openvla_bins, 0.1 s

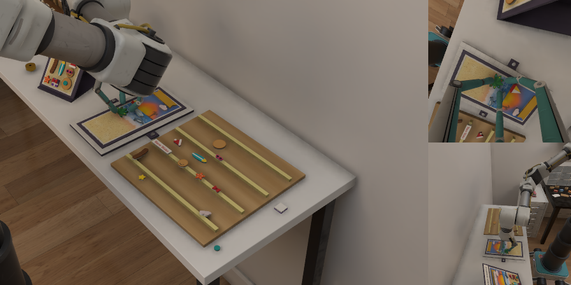R -226 -92 1492, 0 77 64, 78 -40 48, 31, tips 0 -22 199, 18 11 199, -19 11 199. Base. Camera 925, 0 -76 -65

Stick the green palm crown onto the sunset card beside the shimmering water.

128 126 127 128 128 128 46 128 128 128 128 128 128 128 128 128 128 128 128
